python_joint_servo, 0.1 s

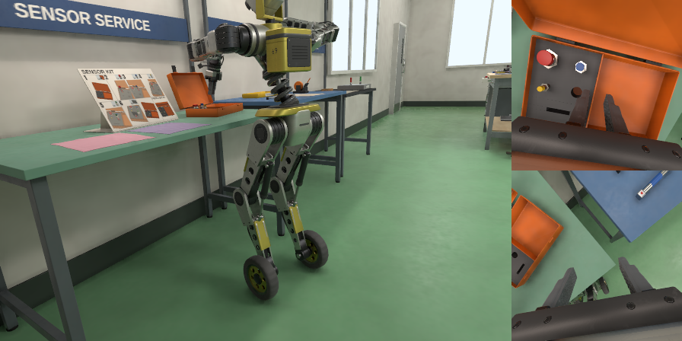R joints 139 76 -113 122 -82 95 -125, 380 -331 1103, 29 -6 -95, -20 -98 0, 70. L joints 86 -3 -87 53 -109 89 84, 570 -15 941, 21 12 -97, 48 -88 0, 25. Torso joints 407. Base. Camera -1040 1010 1011, 74 -61 -28, -65 -76 -5
right.servo_j([2.422, 1.325, -1.979, 2.129, -1.435, 1.657, -2.176])
right.gripper.move(0.070)
left.servo_j([1.507, -0.051, -1.514, 0.919, -1.903, 1.555, 1.466])
left.gripper.move(0.025)
torso.move(0.407)
base.move(0.000, 0.000, 0.000)

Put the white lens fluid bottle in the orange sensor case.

left.servo_j([1.501, -0.052, -1.517, 0.917, -1.906, 1.550, 1.466])
